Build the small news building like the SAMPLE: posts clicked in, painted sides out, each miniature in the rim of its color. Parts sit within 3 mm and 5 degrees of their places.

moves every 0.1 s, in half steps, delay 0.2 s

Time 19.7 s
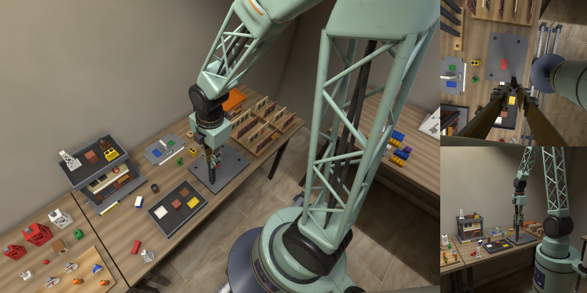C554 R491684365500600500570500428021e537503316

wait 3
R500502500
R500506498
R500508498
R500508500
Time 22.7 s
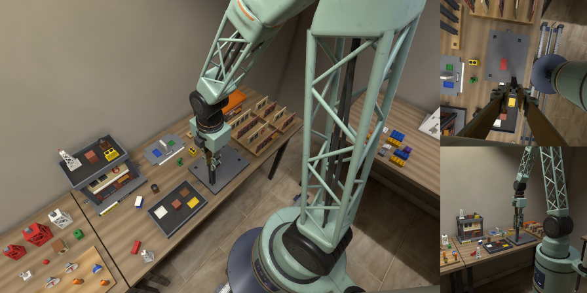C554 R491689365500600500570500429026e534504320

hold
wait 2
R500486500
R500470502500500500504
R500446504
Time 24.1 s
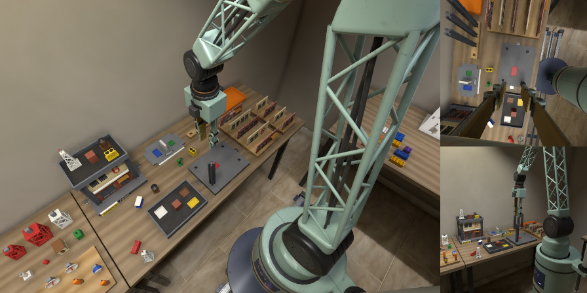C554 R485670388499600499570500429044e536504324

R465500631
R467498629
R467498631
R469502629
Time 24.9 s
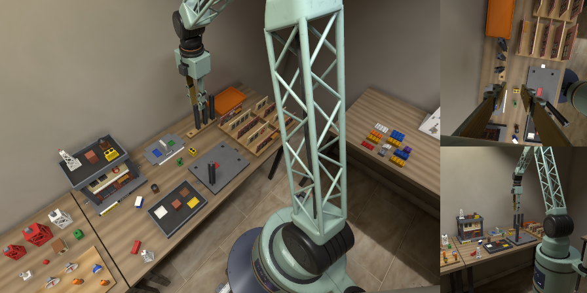C554 R472669440501600498570498429044e522521359

R489542544
R496538520
R498526506
R500514502
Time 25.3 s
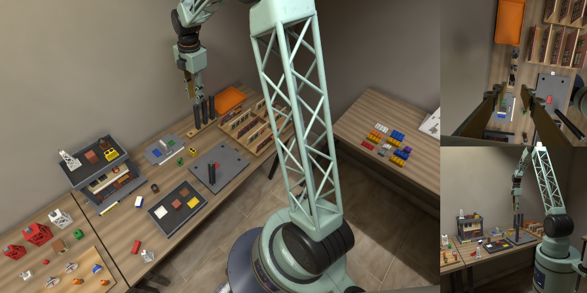C554 R469676452501600498570498429044e518528368

hold
hold
hold
hold
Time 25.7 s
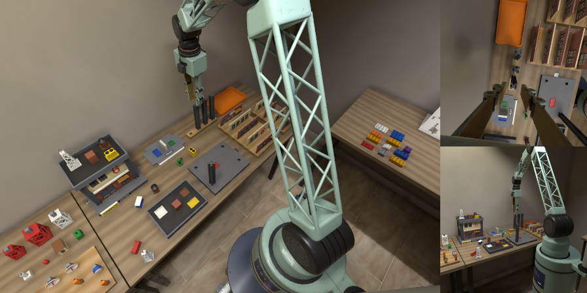C554 R469678453500600500570500429044e518528368

R500516498500502500500
R500532498
R500550500
R500552500
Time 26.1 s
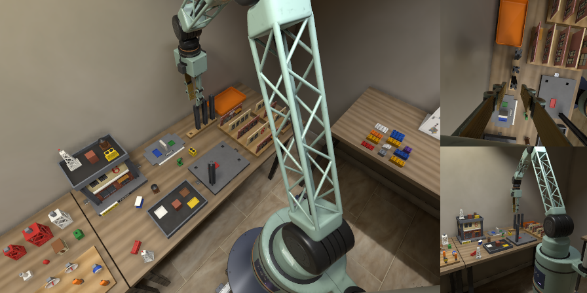C554 R469680453500600500570500428044e517529369

R500544500
R500530500
hold
hold
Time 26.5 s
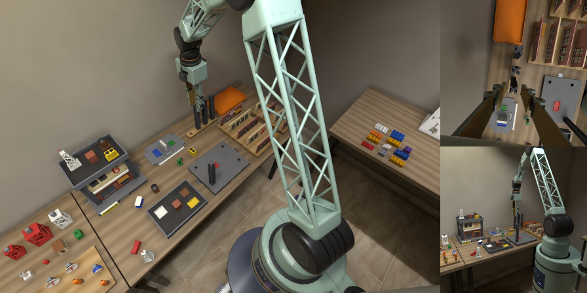C554 R469690453500600500570500428044e515532373

hold
R500500500500500500460
R500502500500500500460
R500500500500500500460
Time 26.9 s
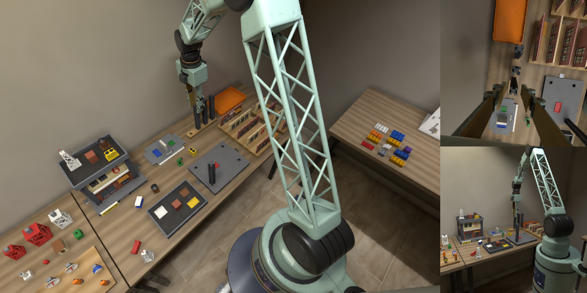C554 R469691453500600500570500428044e515532373

hold
R500500500500500500467
hold
hold
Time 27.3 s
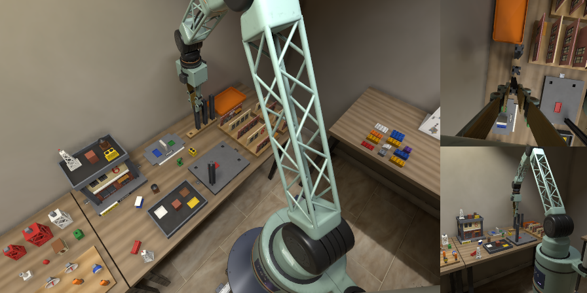C554 R469691453500600500570500428021e515532373

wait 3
R500488500
R500474500
R502454498
R508444492
R531442473
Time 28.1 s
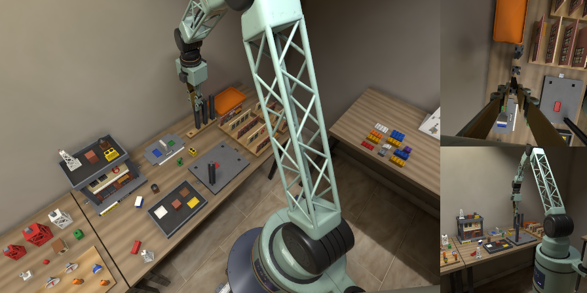C554 R469687453500600500570500428021e516530371

R553448449
R576464426
R590478410
R596492406
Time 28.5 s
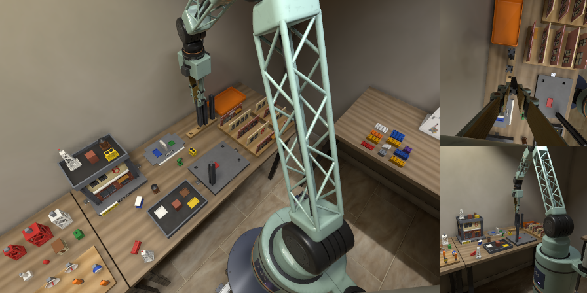C554 R477676445499600501570501428021e525520359

R598496406
R596498408
R596498408
R594500408
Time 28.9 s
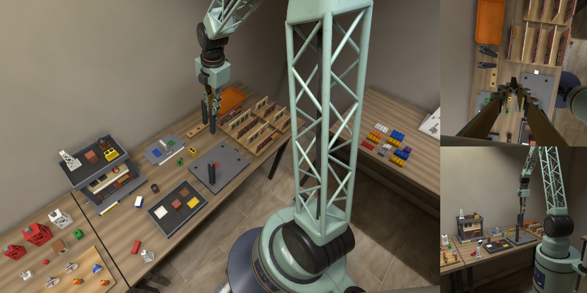C554 R496674426498600502570503428021e538510343

R592504410
R582512420
R569522433
R549534455
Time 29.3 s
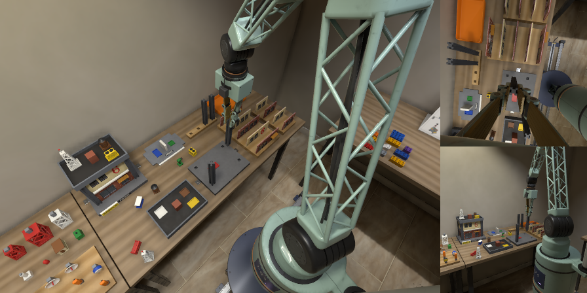C554 R515675407498600502570502428021e548504330

R531540471
R514536486
R504526496
R500512500
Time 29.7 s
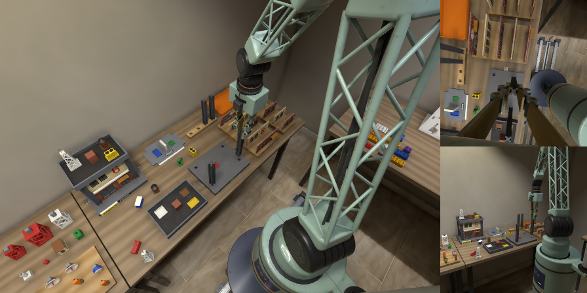C554 R524682398499600500570501428021e549504330

hold
hold
hold
hold
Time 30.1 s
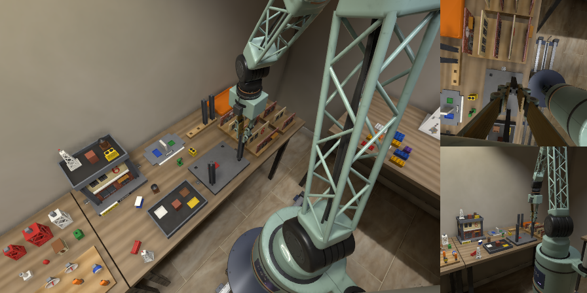C554 R524684398500600500570500428021e549505332

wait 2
R500502500
R502506500
R502510500
R502510500
R500510500
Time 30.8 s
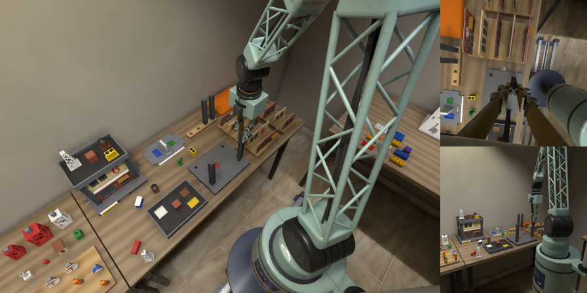C554 R525685398500600500570500428021e548505333

R500510500
R500510500
R500510500
R500510500
